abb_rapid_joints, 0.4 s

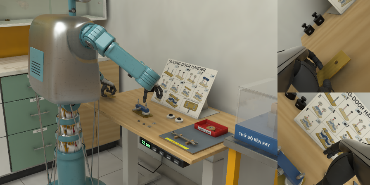R joints 44 46 -69 117 17 -72 67, 449 -176 106, 0 -1 -100, 100 7 0, 96, tips 15 -10 124, 21 104 125, 4 103 126. L joints 29 52 -68 111 4 -57 74, 406 231 17, 0 -1 -100, -100 1 0, 17, tips 17 -25 107, 17 -68 108, 6 -45 63. Torso joints 323. Base. Camera -743 -1645 749, 57 76 -31, 80 -60 0
T_ROB_R: MoveAbsJ [44.0,45.9,-68.9,117.2,17.1,-72.2,66.9], vmax, fine, tool0;
T_ROB_R: g_MoveTo 96.0;
T_ROB_R: Set_thumb [15.4,-9.6,123.6];
T_ROB_R: Set_index [21.4,103.8,124.7];
T_ROB_R: Set_middle [4.4,103.0,125.7];
T_ROB_L: MoveAbsJ [28.7,51.6,-67.5,110.7,4.0,-57.0,73.8], vmax, fine, tool0;
T_ROB_L: g_MoveTo 16.7;
T_ROB_L: Set_thumb [16.6,-24.5,106.5];
T_ROB_L: Set_index [17.4,-67.8,108.2];
T_ROB_L: Set_middle [6.4,-44.8,63.0];
Set_torso [323.1];
Set_base [0.0,0.0,0.0];

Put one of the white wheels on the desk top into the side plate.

T_ROB_R: MoveAbsJ [49.7,53.7,-68.0,101.8,35.5,-49.4,43.9], vmax, fine, tool0;
T_ROB_R: Set_index [21.3,103.3,124.8];
T_ROB_R: Set_middle [4.4,103.7,125.6];
T_ROB_L: MoveAbsJ [28.7,51.6,-67.5,110.8,4.1,-57.1,73.7], vmax, fine, tool0;
T_ROB_L: g_MoveTo 1.7;
T_ROB_L: Set_thumb [16.6,-30.0,104.1];
T_ROB_L: Set_index [18.5,-59.4,105.1];
T_ROB_L: Set_middle [6.4,-44.3,63.6];
